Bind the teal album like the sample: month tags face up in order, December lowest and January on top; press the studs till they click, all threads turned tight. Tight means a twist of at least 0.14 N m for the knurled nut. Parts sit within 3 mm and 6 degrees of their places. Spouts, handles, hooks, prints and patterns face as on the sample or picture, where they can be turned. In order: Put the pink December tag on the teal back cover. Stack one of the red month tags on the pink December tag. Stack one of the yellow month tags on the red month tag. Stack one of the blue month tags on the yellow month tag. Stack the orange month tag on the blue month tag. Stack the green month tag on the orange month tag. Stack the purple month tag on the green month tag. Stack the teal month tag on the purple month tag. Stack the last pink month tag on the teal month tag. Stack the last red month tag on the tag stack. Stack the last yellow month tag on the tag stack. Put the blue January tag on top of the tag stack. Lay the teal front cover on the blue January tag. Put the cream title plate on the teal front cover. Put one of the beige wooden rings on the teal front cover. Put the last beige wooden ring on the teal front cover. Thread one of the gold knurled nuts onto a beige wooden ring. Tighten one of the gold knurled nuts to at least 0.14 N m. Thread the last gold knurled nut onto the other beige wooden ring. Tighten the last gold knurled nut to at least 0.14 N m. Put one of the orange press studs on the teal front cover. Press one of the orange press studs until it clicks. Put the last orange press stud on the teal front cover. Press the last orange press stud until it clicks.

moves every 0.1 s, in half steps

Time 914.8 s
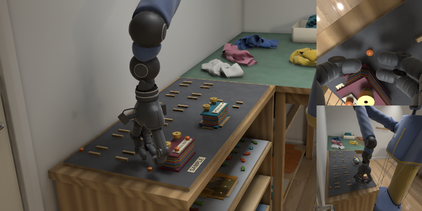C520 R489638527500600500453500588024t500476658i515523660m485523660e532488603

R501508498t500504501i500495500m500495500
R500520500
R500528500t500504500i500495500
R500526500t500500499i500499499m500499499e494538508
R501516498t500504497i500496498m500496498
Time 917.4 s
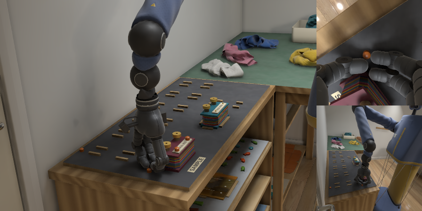C520 R488644527500600500453500588005t500485658i515513660m485513660e530494604

hold
hold
hold
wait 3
R498498493
R496498489
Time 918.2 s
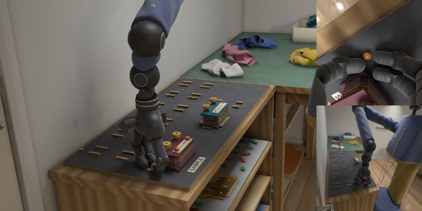C520 R488644527500600500453500588013t500482658i515517660m485517660e530494603

R496498489
R498500496499500502500
hold
hold
hold
Rt500506500i500495500m500495500
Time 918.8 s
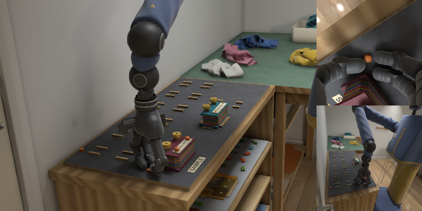C520 R487644526500600500453500588013t500482658i515517660m485517660e530494603

hold
Ri500495500m500495500
Rt500501500i500498500m500495500
R501498498t500499500i500499499m500495500
Rt500500499i500498499m500500499
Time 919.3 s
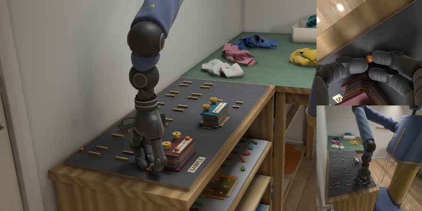C520 R487644526500600500453500588003t500486659i515513661m485509660e530494603

Rt500502498i500497498m500500499
Rt500503498i500497498m500500499
Ri500496498
hold
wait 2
R501494498
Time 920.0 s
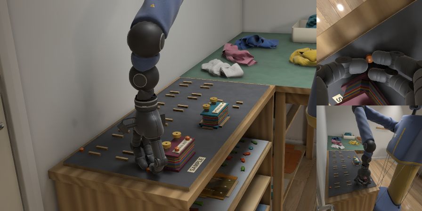C520 R487644526500600500453500588003t500486658i515513661m485509659e530494603

R501482498
R501468498
R501442498
R502422501
R507422508
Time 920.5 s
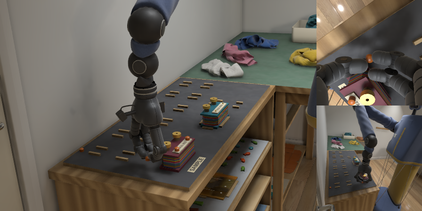C520 R487635526499600500453500588003t500486658i515513661m485509659e532487605

R517440518501502498500
R532466540501510498500
R550486563500518500500
R563496582498526499500
R570498589498528499500
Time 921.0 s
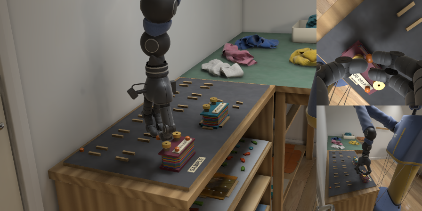C520 R495625536499600500461500592003t500486658i515513661m485509659e541480619

R572498590501530498500e556496591
R572500590501532498500e560496586
R570498589501534498500e566498588
R570498589501536498500e570502586
R570498589501536498500e574502585
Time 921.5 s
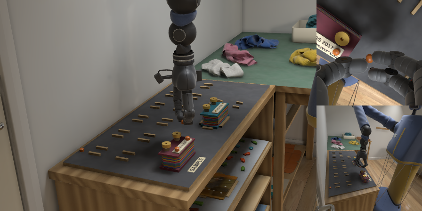C520 R516625562499600499493501600003t500486658i515513661m485509659e558479642

R572500590501534498500e579502584
R572500590501534498500e583502579
R570498589501534498500e588500575
R570498589501532498500
R570498589501530498500
